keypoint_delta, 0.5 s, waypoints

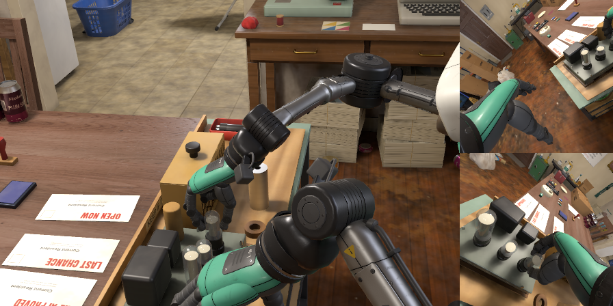R -73 629 808, 0 100 0, -98 0 21, 24, tips 15 26 124, 24 64 126, 6 65 125, -10 43 56, -22 42 50. L -23 502 446, 0 100 0, 97 0 -23, 96, tips 15 12 123, 21 -106 124, 4 -106 125, -13 -107 122, -28 -104 102. Base. Camera 749, -3 51 86, 100 6 0

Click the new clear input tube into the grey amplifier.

R504459510510500498491500502t500494500i500507500m500507500r500498504l500498503 L500501500500499501500499501 B500500500
